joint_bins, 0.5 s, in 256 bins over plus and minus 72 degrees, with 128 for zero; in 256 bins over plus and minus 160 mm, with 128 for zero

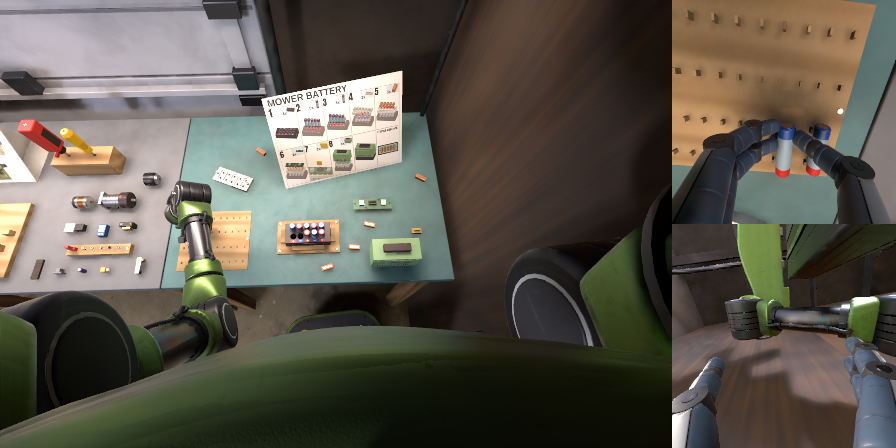R joints 0 -60 99 2 109 0, -1 -226 1275, -13 -2 99, -99 3 -13, 126, tips 0 -75 146, 12 74 147, -12 74 147. L joints 13 4 80 -40 -74 -99, 480 379 887, 1 0 -100, 8 100 0, 12, tips 0 17 144, 12 -12 146, -12 -12 146. Torso joints 814. Base. Head -7 68. Camera 87 -6 1794, 37 -4 -93, -12 -99 0

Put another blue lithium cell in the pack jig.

128 128 128 128 128 128 255 128 128 128 128 128 128 128 128 128 135 123 141 161 111 150 0 128 127 128 128 129 127 128 129 128 128 128 128 128 128 128
